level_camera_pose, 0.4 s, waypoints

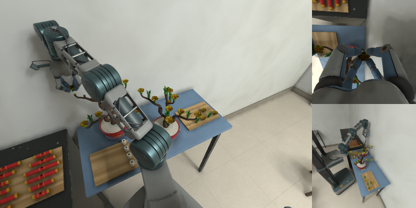R -412 449 588, -11 99 8, 29 -4 96, 26, tips 0 -22 156, 23 0 156, 0 23 156, -22 0 156. Base. Head -45 44. Camera 790, 0 69 72, 100 0 0
R397612397489599508529496596026t500500500i500500500m500500500r500500500 B500500500 E500500

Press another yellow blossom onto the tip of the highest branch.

R397617397489599507529496596011t500505498i491500496m501491496r509499496
